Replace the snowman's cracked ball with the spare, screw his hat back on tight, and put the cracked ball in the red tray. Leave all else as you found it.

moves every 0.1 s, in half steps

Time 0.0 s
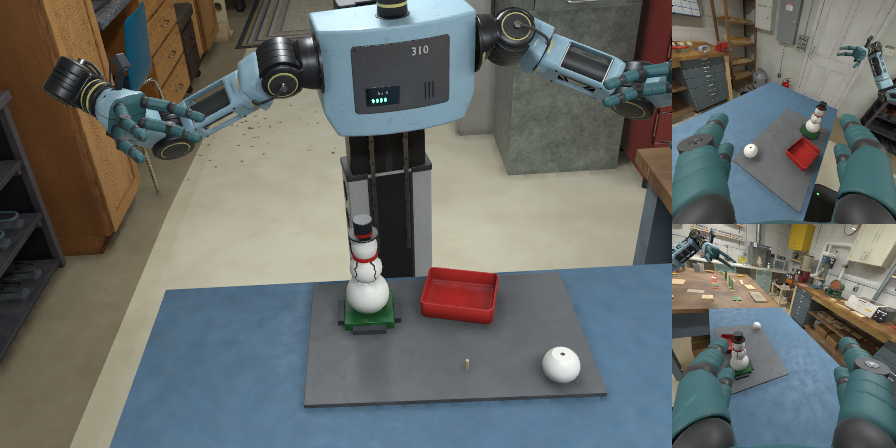C534 R429616498581526448452479415112t519434631i519566631m481566631r481434631e405652580 L613618491414529459453483587112t519566631i519434631m481434631r481566631e644647573

R501498502t500501500i500499500m500499500r500501500 L499500503t500499500i500501500m500501500r500499500
R508500502503502501500t500512500i500488500m500488500r500512500 L490504503499502498500t500488500i500512500m500512500r500488500
R517504502508506502500 L473514505498504496500
R533510503514512506500t500511500i500489500m500489500r500511500 L452528508499510494500t500489500i500511500m500511500r500489500
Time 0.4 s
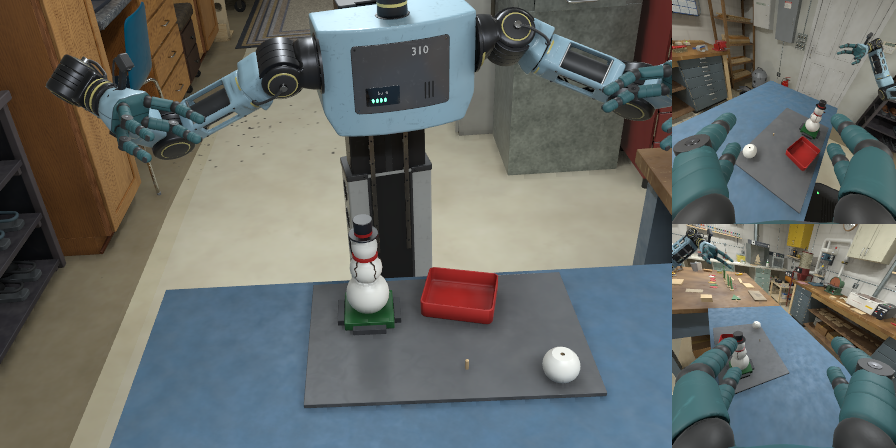C534 R431616498580528447450481415095t519445631i519556632m481556632r481444632e405652580 L610620491413530460454484587096t519555631i519444631m481444631r481556631e644647573

R547516502522518511500t500510499i500490499m500490499r500510499 L431542510497514490500t500489500i500511500m500511500r500489500
R557518501527522513500t500511500i500490500m500490500r500510500 L414554513498518488500t500489500i500511500m500511500r500489500
R564520500530524513500t500511500i500489500m500489500r500511500 L403560514497518486500t500489500i500511500m500511500r500489500
R568522500533526514500t500512500i500489500m500489500r500511500 L397564515497520486500t500489500i500511500m500511500r500489500
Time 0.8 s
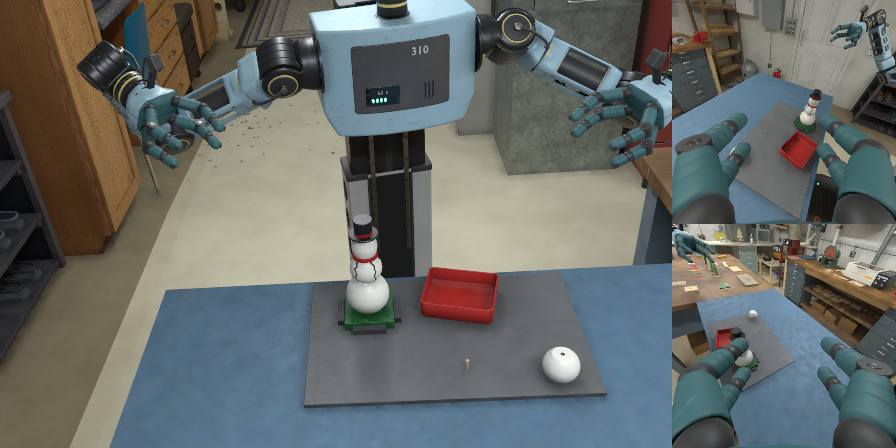C534 R440620497569544443440491420072t519457631i519545631m481545631r481455631e405651582 L595629492412536468462488592072t519543631i519455631m481455631r481545631e642652573

R569524501533526514500t500512500i500489500m500489500r500511500 L394566514496520484500t500500499i500505500m500505500r500495500
R571522501533526514500t500512500i500489500m500489500r500511500 L392566515494522485500t500492499i500512499m500512499r500488499
R571522501533526514500t500512500i500489500m500489500r500511500 L392566515494522485500t500496500i500504500m500504500r500496500
R571522501534526513500t500510500i500488500m500488500r500512500 L391564513497522486500i500504500m500504500r500496500
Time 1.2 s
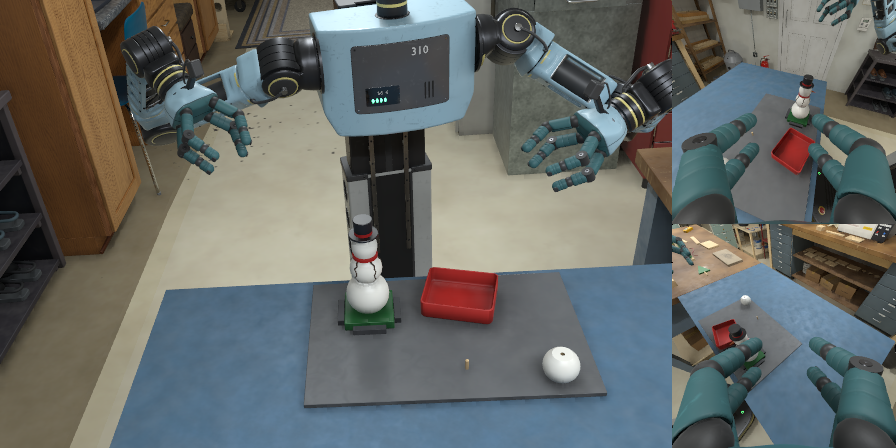C534 R452625497555561443428500430045t519472631i519533632m481533632r481467632e402645581 L575641494413544479473494596056t519536631i519464631m481464631r481536631e638656571

R570522499534526513500t500505500i500489500m500489500r500511500 L391564513497520486500t500489499i500516498m500516498r500484498
R570524499534526513500t500504500i500494500m500494500r500506500 L391564513496520484500t500499500i500501500m500501500r500499500
R570522499533526514500i500498499m500498499r500502499 L392566515496520484500t500502500
R572522500533526514500t500507499i500492498m500492498r500508498 L398562514496520484500
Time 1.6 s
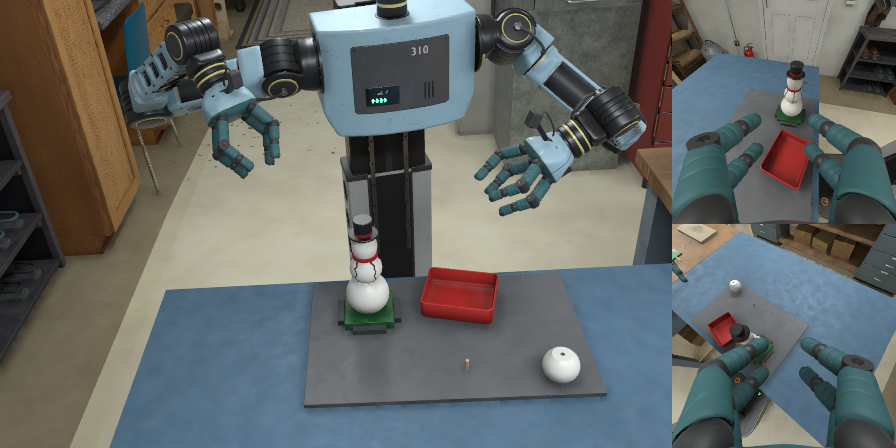C534 R464629497540577450418506443032t519477631i519525631m481525631r481475631e400631573 L556653496415552489485497599051t519534631i519467631m481467631r481533631e632660565

R572522498533526514500t500501500i500498500m500498500r500502500 L407556514495518487500i500496500m500496500r500504500
R572524498533526514500t500499500i500499500m500499500r500501500 L426544510496514488500
R572524498533526514500 L446534509498510492500
R572524500534526513500e544402417 L469520505
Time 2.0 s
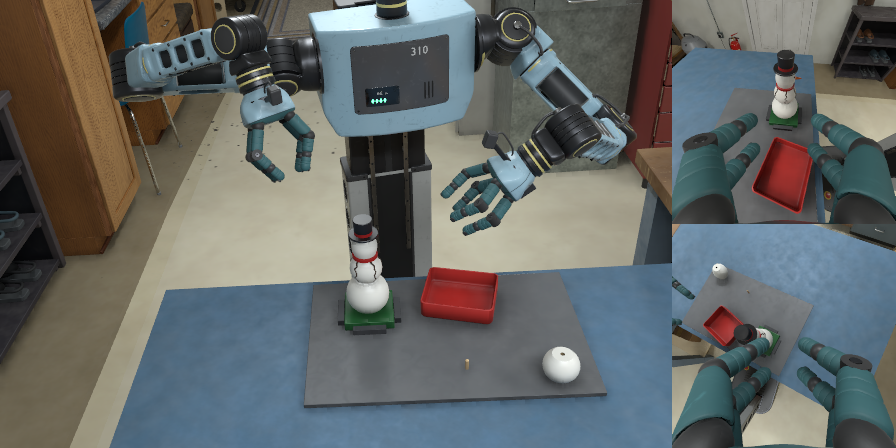C534 R476634496525589462409508459029t519477631i519523631m481523631r481477631e402612560 L543661497418557495493500600055t519536631i519465631m481465631r481535631e625663560

R572522500534526513500e556406418 L485510506499504498500
R572522500533524511500e567418418 L497502504
R572522498532526512500e576424422
R571524496532526512500e582436424
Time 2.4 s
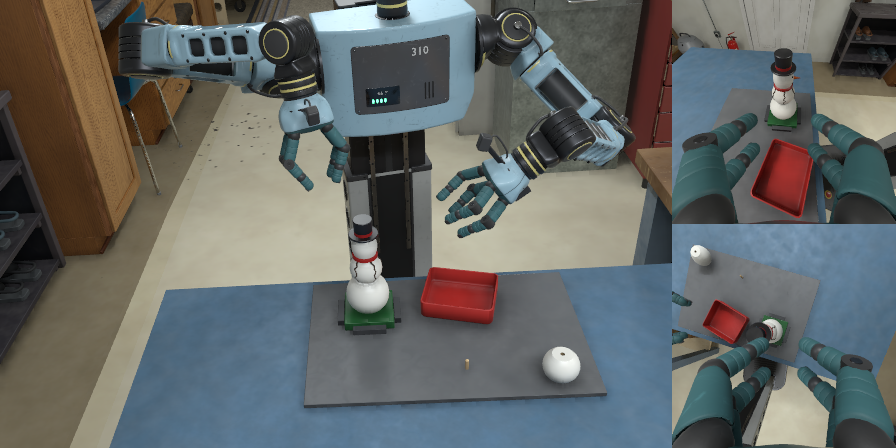C534 R489639496512597478403506475030t519477631i519523631m481523631r481477631e414597546 L542662498418557496495500600055t519536631i519465631m481465631r481535631e624663559

R571524496533526514500
R567528498530524513500
R561532499527522513500
R547536499520516507500
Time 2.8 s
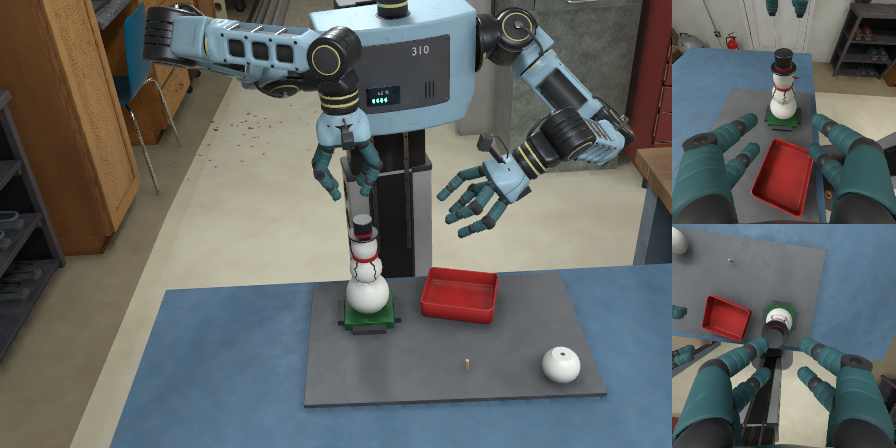C534 R500644495501600496400501491030t519477631i519523631m481523631r481477631e429588534 L543662498418557496495500600055t519536631i519465631m481465631r481535631e624663559

R530538500514510504500
R513530502
hold
hold
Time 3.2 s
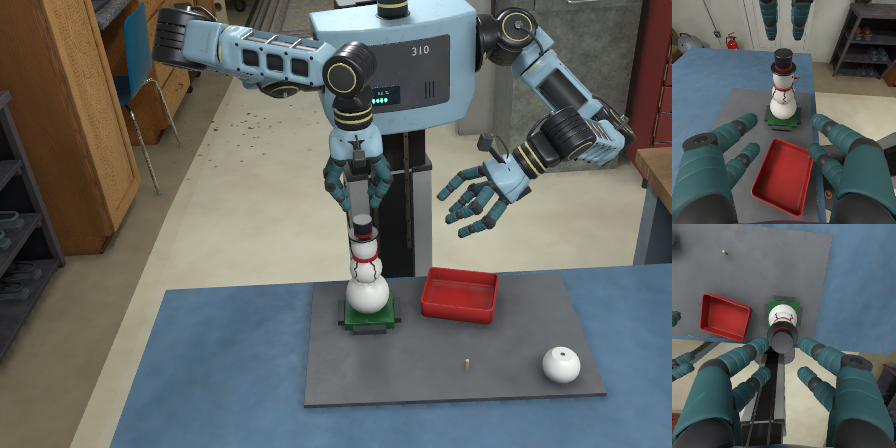C534 R502649495500600500400500494030t519477631i519523631m481523631r481477631e435588531 L542662498418557496495500600055t519536631i519465631m481465631r481535631e624663559

R499500503
hold
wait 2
R499498503500502500500
hold
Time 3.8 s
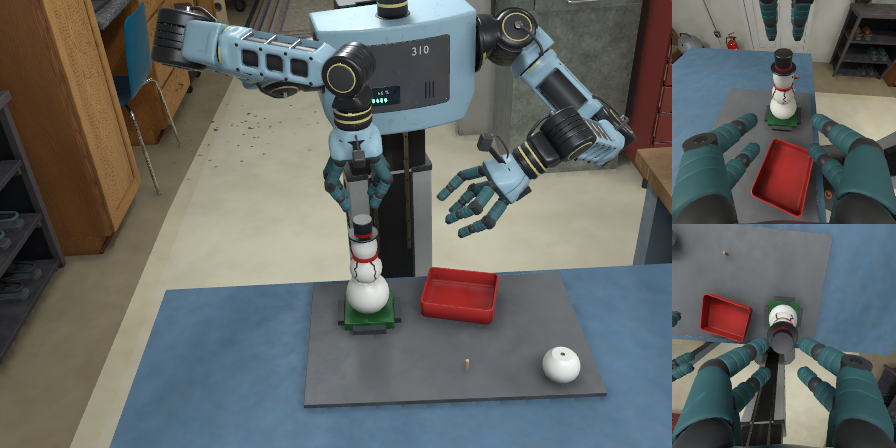C534 R502649495500600500400500494030t519477631i519523631m481523631r481477631e435588531 L543662498418557496495500600055t519536631i519465631m481465631r481535631e624663559

L500498504
hold
R499498503
hold
hold
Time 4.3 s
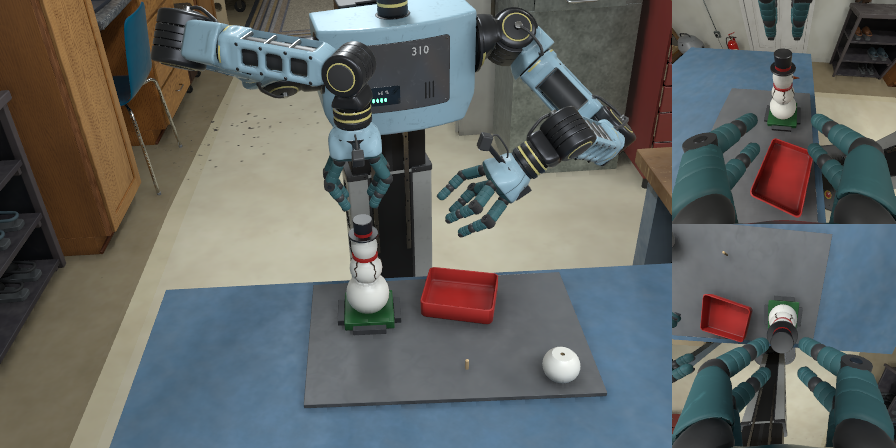C534 R502649496500600500400500494030t519477631i519523631m481523631r481477631e434588531 L543662498418557496495500600055t519536631i519465631m481465631r481535631e624663559

R501508502500506500500
R501520502500514500500
R503536501500526500500e503512489
R502548499500534500500
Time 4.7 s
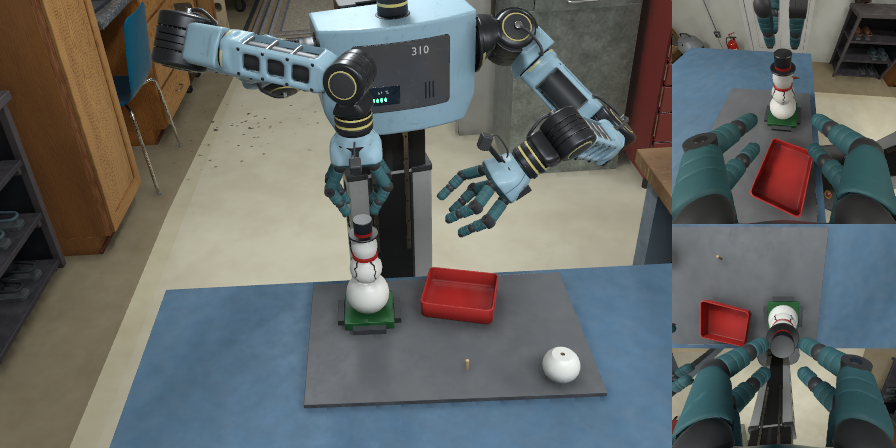C534 R503653495500600500400500505030t519477631i519523631m481523631r481477631e435589530 L543661498418557496495500600055t519536631i519465631m481465631r481535631e624663559

R502552499500538500500
R501548502500536500500
R501536502497530499500
R501526502497522499500
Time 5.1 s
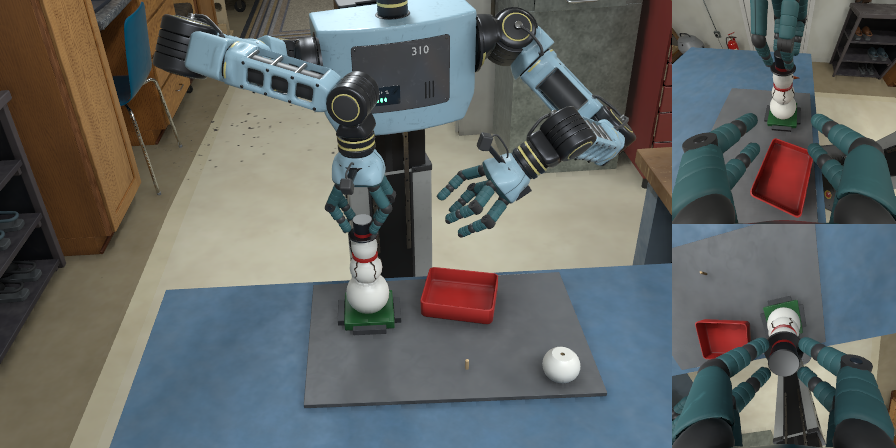C534 R503661495500600500403500525030t519477631i519523631m481523631r481477631e436590529 L543662498418557496495500600055t519536631i519465631m481465631r481535631e624663559

hold
R499506503500506500500
R499500503
hold
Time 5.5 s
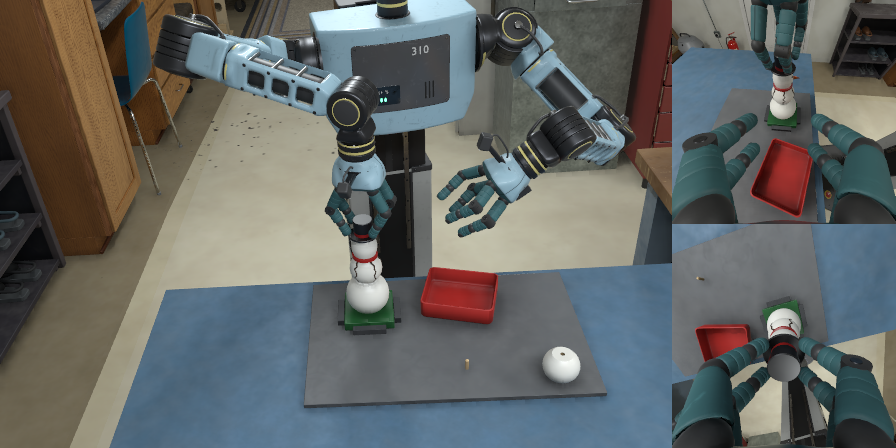C534 R503662495500600500404500529030t519477631i519523631m481523631r481477631e436590528 L543662498418557496495500600055t519536631i519465631m481465631r481535631e624663559

hold
Rt500512500i500488500m500488500r500512500
hold
Rt500504500i500496500m500496500r500504500
Rt500508497i500488496m500488496r500512496
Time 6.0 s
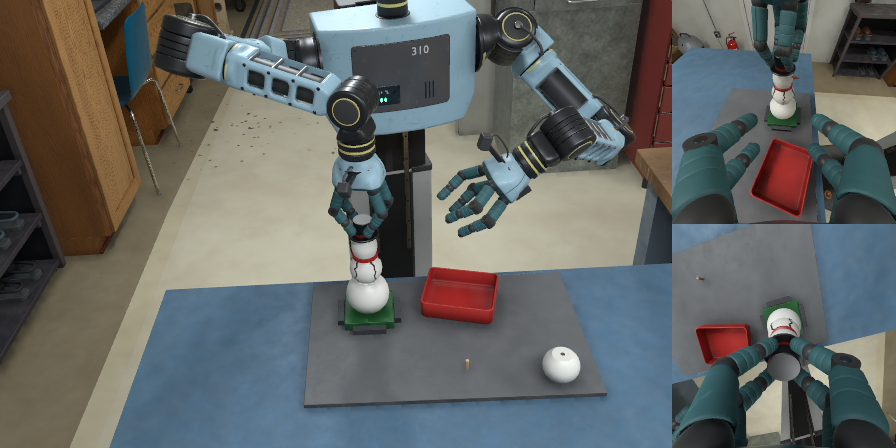C534 R503662495500600500404500529013t519486631i519515631m481516631r481485631e436590528 L543662498418557496495500600055t519536631i519465631m481465631r481535631e624663559

Rt500513494i500480490m500479490r500521490
Rt500514494r500521490
R499498503500476500500t500513493i500479488m500478488r500522488
R501498502500434500500i500479489m500478488r500523488e496516493
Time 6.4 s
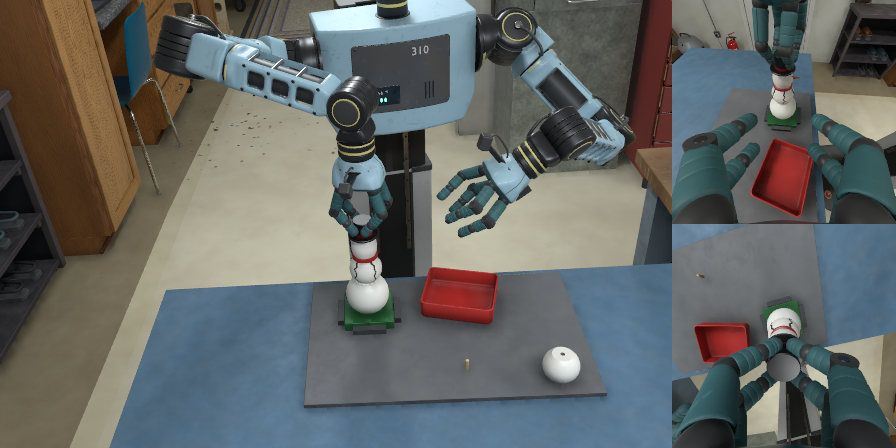C534 R503662495500600500402500522002t519491629i519510629m481511630r481488630e436591528 L543662498418557496495500600055t519536631i519465631m481465631r481535631e624663559

R501498502500394500500i500480490m500479489r500522489
R501496502500374500500t499511494i500479488m500478487r500523487
R499496503500370500500t499513493i500476485m500475485r500527484
R499496503500368500500t499515492i500473483m500472483r500529482
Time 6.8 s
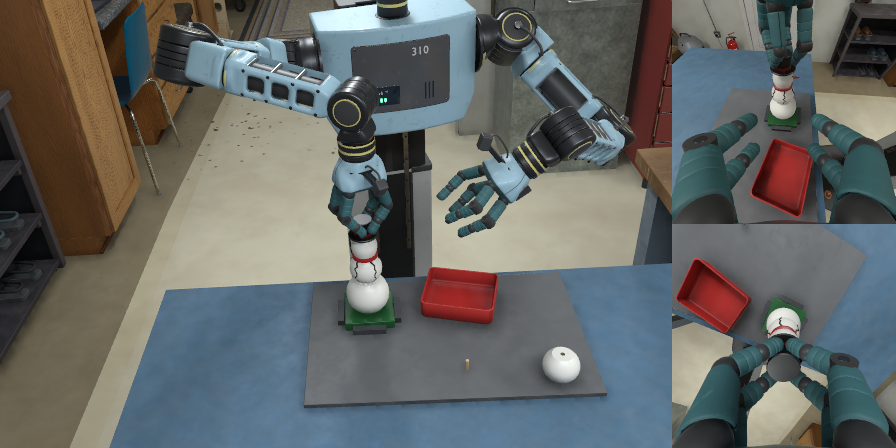C534 R503662495500600500413500450001t520492628i519509629m481510629r481489630e435593527 L542662498418557496495500600055t519536631i519465631m481465631r481535631e624663559

R499496503500368500500t499517491i500471481m500470481r500531480
R499496503500368500500
R499496503499370498500i500473482e503498501
R501496502499370498500t498511493i500475483m500473482r500530481
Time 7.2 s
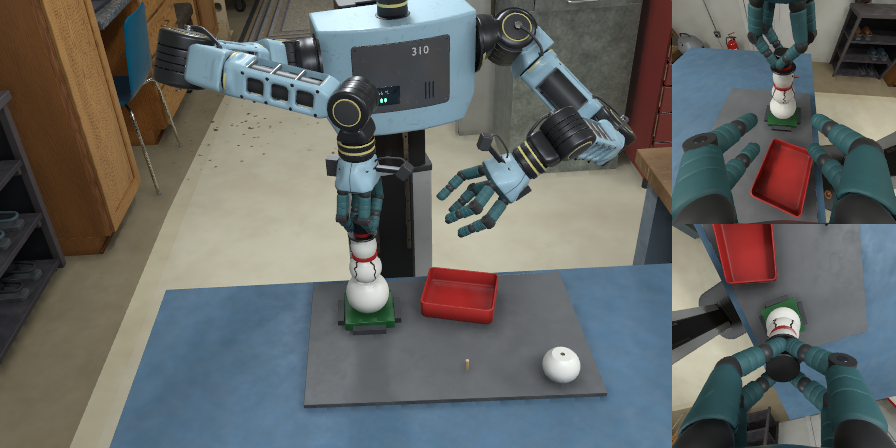C534 R503662495500600500475500403000t520496627i519508628m481509629r481488630e434595527 L542662498418557496495500600055t519536631i519465631m481465631r481535631e624663559

R502498504499368498500t498510494i500477485m500474484r500528483
R502496504500368500500i500478486m500476485r500527484e504496500
R501496502500368500500t498509495i500479487m500476486r500526485
R501496502500368500500
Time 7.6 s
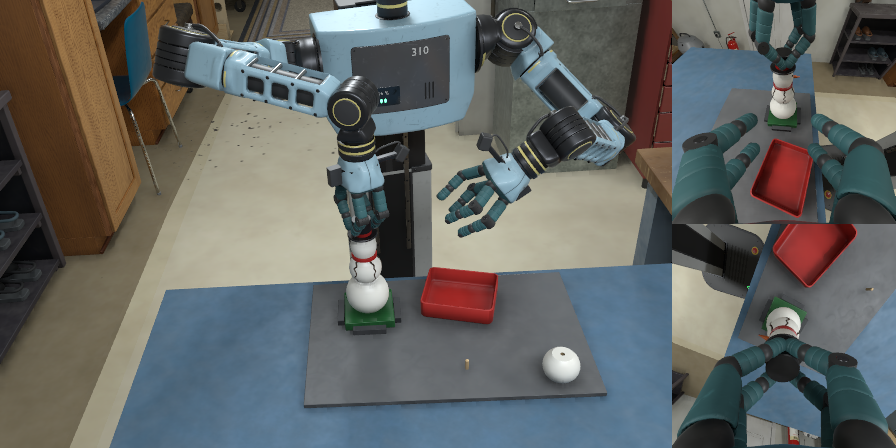C534 R503662495500600500552500415000t520495627i519508628m481510629r481488630e435594527 L542662498418557496495500600055t519536631i519465631m481465631r481535631e624663559

R499498503500392500500
R500498504500436500500
R500496504500474500500
Rt498506497i500482490m500480489r500523488
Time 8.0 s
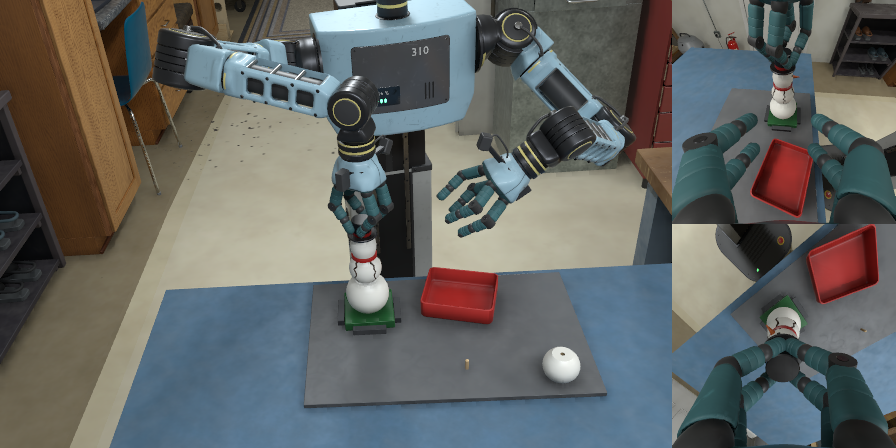C534 R503662495500600499580500440000t520495627i519508628m481510629r481488630e434595527 L542662498418557496495500600055t519536631i519465631m481465631r481535631e624663559

Rt498503498i500487493m500485492r500518491
hold
hold
Rt498506497i500485492m500483491r500521490
Rt498507497i500484491m500481490r500522489
Ri500483491
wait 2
Rt499505498i500486493m500484492r500520491
R499494503t499496501i500497498m500495497r500509496
